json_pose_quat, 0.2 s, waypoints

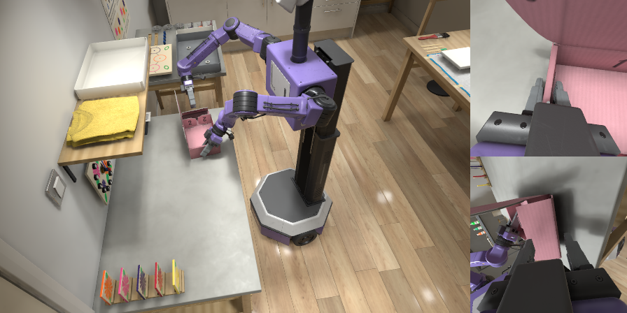R 481 -325 88, 4 79 -61, -3 -61 -79, 56. L 509 -16 32, 68 10 -73, -4 -98 -17, 23. Base. Camera 616 1045 1150, -16 -65 -74, -95 30 -6
{"right": {"position": [0.481, -0.325, 0.088], "rotation": [0.441, -0.897, 0.023, -0.012], "gripper": 0.056}, "left": {"position": [0.509, -0.016, 0.032], "rotation": [0.074, -0.928, 0.051, -0.362], "gripper": 0.023}, "base": [0.000, 0.000, 0.000]}

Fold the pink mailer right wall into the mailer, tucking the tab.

{"right": {"position": [0.482, -0.309, 0.073], "rotation": [0.500, -0.866, 0.023, -0.012]}, "left": {"position": [0.509, -0.016, 0.028], "rotation": [0.075, -0.927, 0.050, -0.365], "gripper": 0.022}}
